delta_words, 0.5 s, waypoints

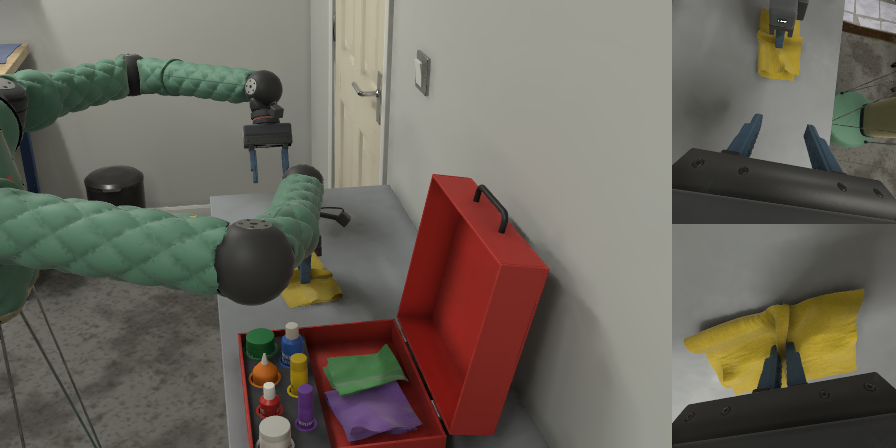R -62 817 1393, 0 100 0, 31 0 -95, 8. L -146 686 1623, 9 85 -52, -99 0 -17, 59. Base. Camera 831, 0 45 90, 100 -1 0

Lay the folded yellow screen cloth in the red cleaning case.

R right 0 tipaway 0 close 5 L right 0 tipaway 0 B500500500
